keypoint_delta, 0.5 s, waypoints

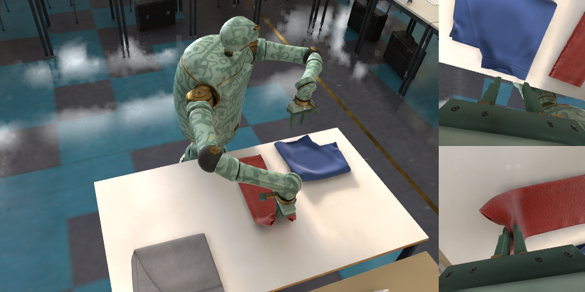R 282 1259 913, -3 99 12, -31 -12 94, 8. L 402 1180 1365, 0 100 1, -92 0 -39, 45. Base. Camera 2150, 3 70 71, 100 -4 0

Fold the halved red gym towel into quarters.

R485469551504500482508505474 L500500500 B500500500
